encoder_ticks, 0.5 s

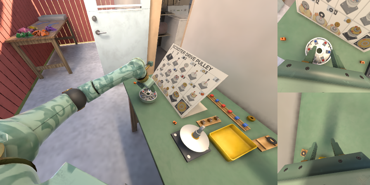R joints 125 75 -119 115 136 -136 28, 372 -456 182, -20 -36 -91, -87 50 -1, 46. L joints 63 28 -53 88 78 -92 -139, 618 129 99, 43 -26 -87, -52 -85 0, 48. Torso joints 323. Base. Camera 149 29 522, 67 25 -70, 35 -94 0
3467,2898,689,3357,3595,504,2372,46,2767,2363,1449,3051,2934,1002,471,48,323,0,0,2048

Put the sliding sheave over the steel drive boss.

3467,2897,689,3357,3596,503,2372,46,2752,2364,1452,3016,2907,1042,437,48,323,0,0,2048
